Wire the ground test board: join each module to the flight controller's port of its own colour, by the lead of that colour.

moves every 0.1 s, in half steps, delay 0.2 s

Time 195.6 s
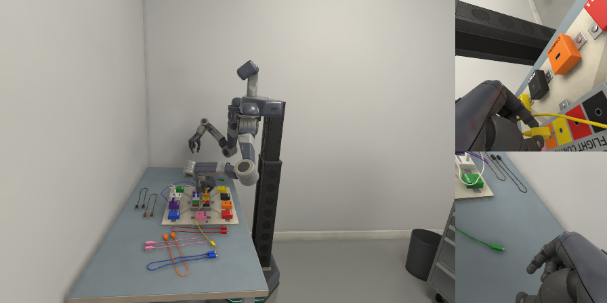C516 R444633700509599489424500435015t515526625i515569626m506543574r490540566l478539559e510626693 L478654568483583554406504465003t514467624i516444626m507455563r490457556l478458551e525597500

L503508503
L503506505
L501506504
L500510502
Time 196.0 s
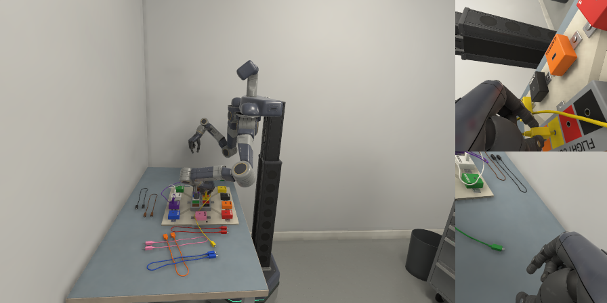C516 R444633700509599489424500435015t515526625i515569626m506543574r490540566l479539559e510626693 L477656567489580559406512467003t514467624i516444626m507455563r490457556l478458551e523599501

L500512500
Lt502488497i502512496
Lt502486496i502514495
Lt503485495i503516494
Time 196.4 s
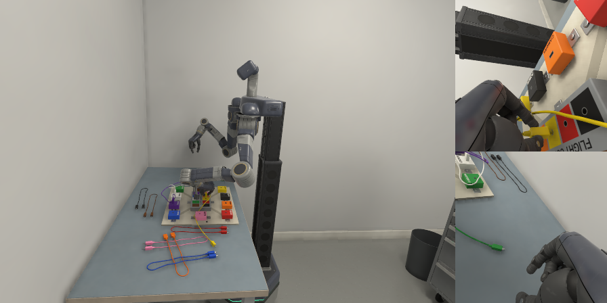C516 R444633700509599489424500435015t515526625i515569626m506543574r490540566l478539559e510626693 L477658568489580559406512467003t514466624i516444626m507455563r490457556l478458551e522600502

L500504498t503483495i503518493
Lt504482494i504520492
Lt504481494
Li502521491
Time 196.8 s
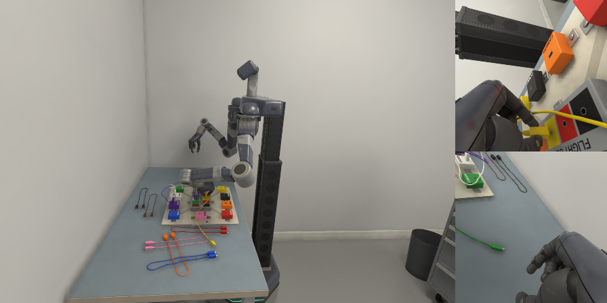C516 R444633700509599489424500435015t515526625i515569626m506543574r490540566l479539559e510626693 L477658568489580559406512467002t513465624i516443626m507455563r490457556l478458551e522600502

Li495518492
hold
hold
hold
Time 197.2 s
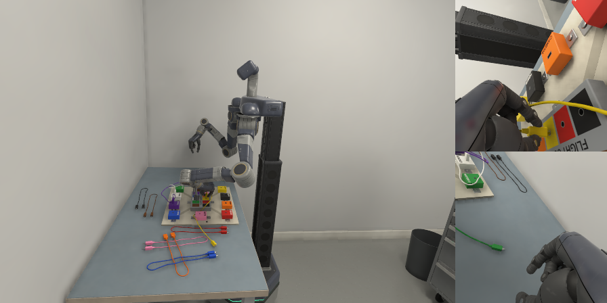C516 R444633700509599489424500435015t515526625i515569626m506543574r490540566l479539559e510626693 L477659568489580559406512467000t510464624i522445626m507455563r490457556l478458551e522600502

hold
hold
hold
hold
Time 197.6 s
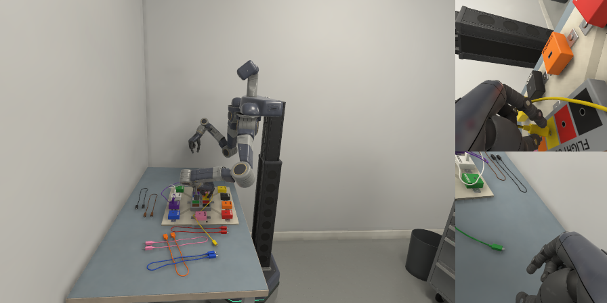C516 R444633700509599489424500435015t515526625i515569626m506543574r490540566l479539559e510626693 L477659568489580559406512467000t511463624i529448625m507455563r490457556l478458551e522600502

hold
L497502497504500493500t506482493
L491502496505500487500i491516493
L493506496504500491500
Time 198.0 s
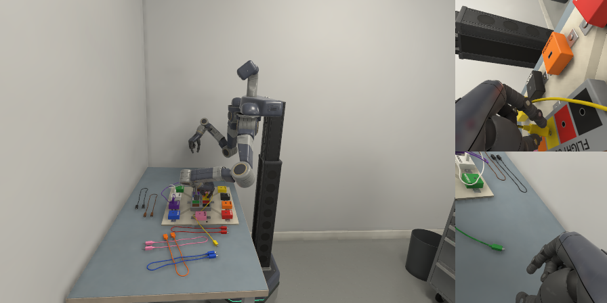C516 R444633700509599489424500435015t515526625i515569626m506543574r490540566l479539559e510626693 L477659568489580559406512467000t511463624i529448625m507455563r490457556l478458551e522600502

L494510499t507483494
L494512501i493519491
L495514503
L495512505i496522490
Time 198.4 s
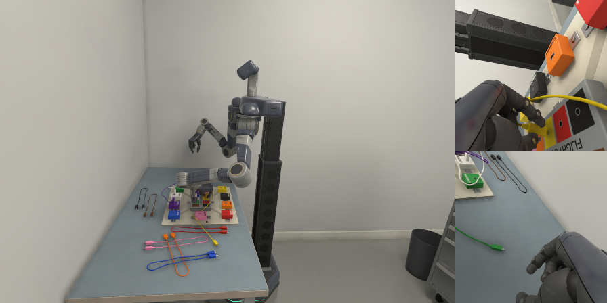C516 R444633700509599489424500435015t515526625i515569626m506543574r490540566l479539559e510626693 L477659567496579562407520468000t509460622i527446626m507455563r490457556l478458551e519601503

hold
hold
hold
L500504502t510481494
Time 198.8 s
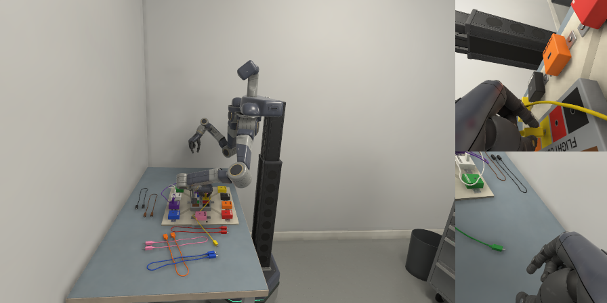C516 R444633700509599489424500435015t515526625i515569626m506543574r490540566l479539559e510626693 L476660567496579562407520468000t506463623i516443626m507455563r490457556l478458551e518601503

L502502500t510487496i502517493m500500502r500501502l501500501e499494496
Lt509498499i500504497m500503505r500501503l501501503e498494498
L500500502500502502500t509505501i499495499m500501507r500502508l501503506
L499498504495508505500t509505501i499494499m499501508r500501505l501502507
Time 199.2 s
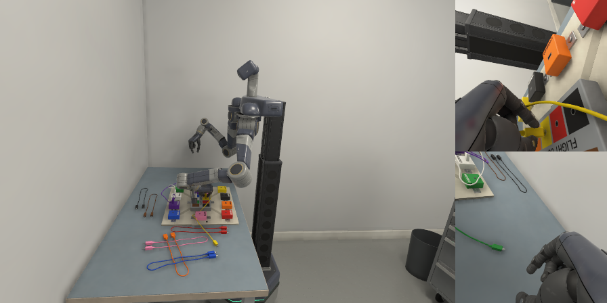C516 R444633700509599489424500435015t515526625i515569626m506543574r490540566l479539559e510626693 L477660566495579562407520468000t506464623i517443626m507455564r490458557l478459552e519601503

L501494506488516508500t506505501i498494500m499500506
L502490509479528510500t502503500r500500502
L502488509475534513500t500501500i499498500m500500502r500500502l500500501
L502490509479532514500i500500501r500500502
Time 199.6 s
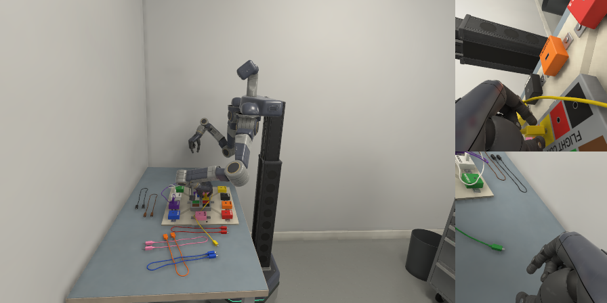C516 R444633700509599489424500435015t515526625i515569626m506543574r490540566l479539559e510626693 L476660567498582557404514476008t516469624i515437625m506457573r490459563l479461559e516599502

L503492507483524511500t499499500i500501500r500500502
L503496503491512504500
hold
L502500500500500500500
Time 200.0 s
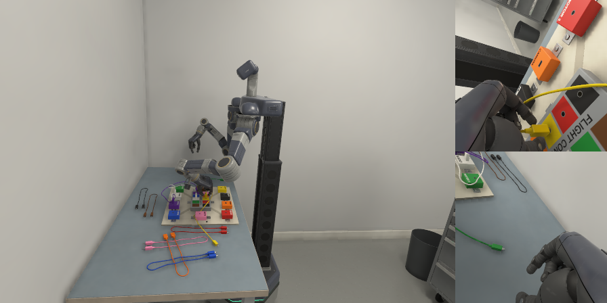C516 R444633700509599489424500435015t515526625i515569626m506543574r490540566l478539559e510626693 L476658569501590544400504496008t516470624i515437626m506457574r490459565l479461559e506594502

hold
Lt499497500i500504500
Lt500496500
Lt500496500i501505500
Lt500496500
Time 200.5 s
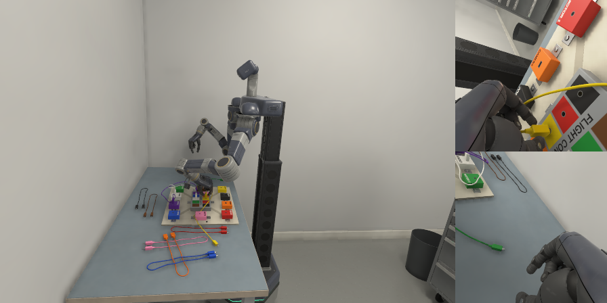C516 R444633700509599489424500435015t515526625i515569626m506543574r490540566l479539559e510626693 L477658569502590543400504496005t515468624i515439625m506457574r490459566l479461559e505594503

Lt501494498i501507498
Lt502480493i503520492m500500497r500500498l500499498
Lt504469486i506531485r500500497l501500497
Lt504466484i507533482m500500497l501499497
Lm500500497r500500497l501499498
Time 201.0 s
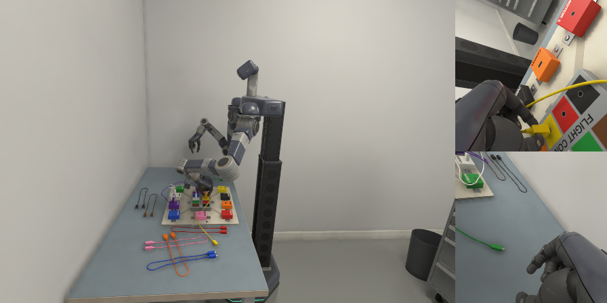C516 R444633700509599489424500435015t515526625i515569626m506543574r490540566l479539559e510626693 L477658569502590543400504496001t515465624i516442625m506457574r490459565l478461559e505594503

Lm500500497r500500497l501500498
Lm500500497l500500498
Lm500500497r500500497l500500498
hold
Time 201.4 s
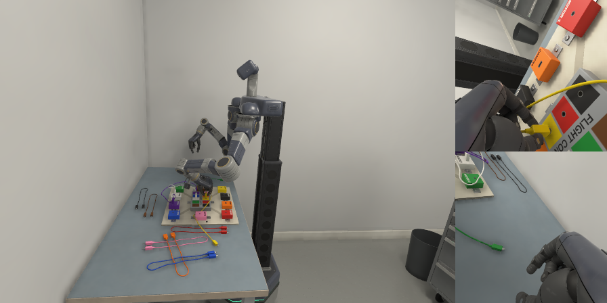C516 R444633700509599489424500435015t515526625i515569626m506543574r490540566l478539559e510626693 L477658569502590543400504496000t515464624i516443625m506456569r490459561l479460555e505594503

Lm500500497r500499497l500499498
hold
L502500498m500500497l500499498
Lr499499498
hold
Lt505466483i507533482m500499499l500499499
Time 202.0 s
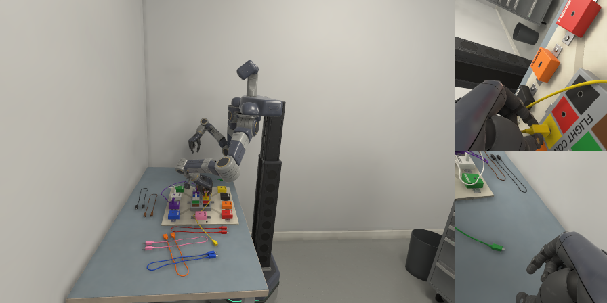C516 R444633700509599489424500435015t515526625i515569626m506543574r490540566l479539559e510626693 L477658569502590543400504496000t515464624i516443625m506456565r490459557l478459552e505594502

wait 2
L500504498500500498500
L500510498501500496500
L498514500499500494500
L496518499500500492500
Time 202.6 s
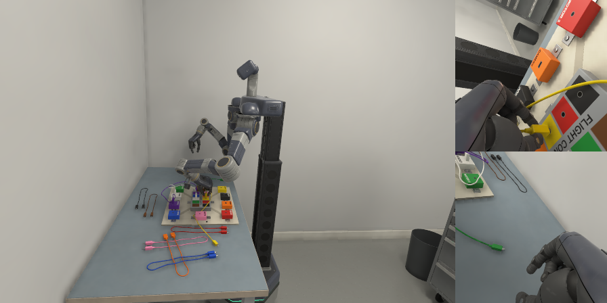C516 R444633700509599489424500435015t515526625i515569626m506543574r490540566l479539559e510626693 L477658568502590544400504496000t515464624i516443625m506455563r490458556l478458551e505594503

L494520499500500490500e479504512
L494520499500500492500e479502510
hold
hold
